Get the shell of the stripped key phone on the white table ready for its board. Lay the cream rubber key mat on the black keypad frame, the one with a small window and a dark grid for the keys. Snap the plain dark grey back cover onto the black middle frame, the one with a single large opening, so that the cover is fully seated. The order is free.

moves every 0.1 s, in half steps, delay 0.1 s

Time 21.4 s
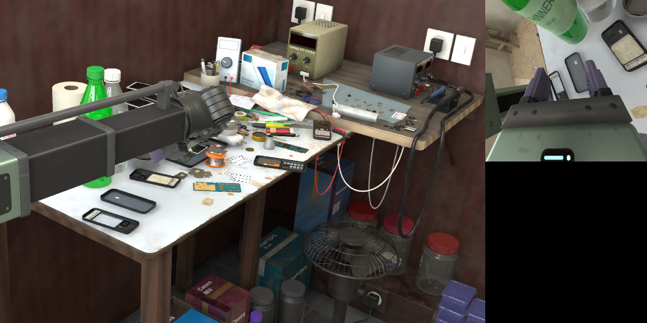C526 R459650572426561527557537573065e478620542

R520436466571482516500
R518448474554488511500
R513464482536494507500
R507482492518496504500
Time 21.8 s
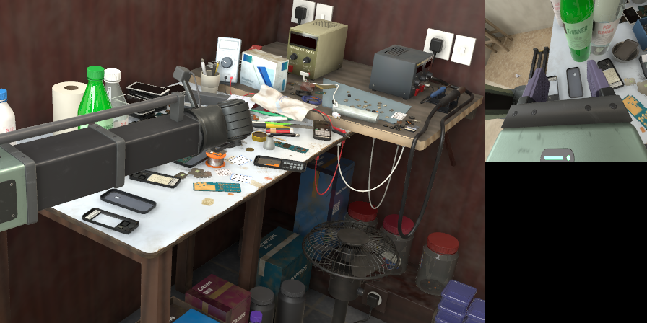C526 R463638566417538541545503589065e485620529

hold
R500498500499500503500
hold
R500500500
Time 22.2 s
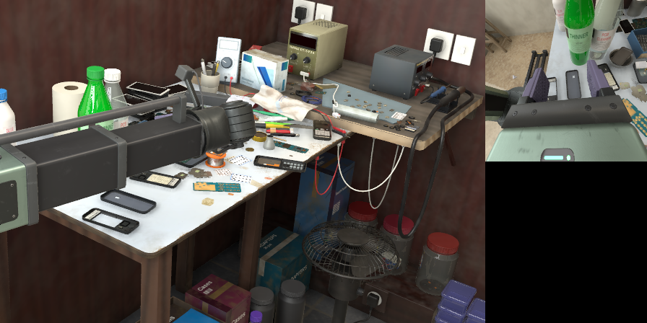C526 R464636565416534541544500590065e487620528

R501502502
R500508500e500510500
R500520500e499522498
R500534500e500534500
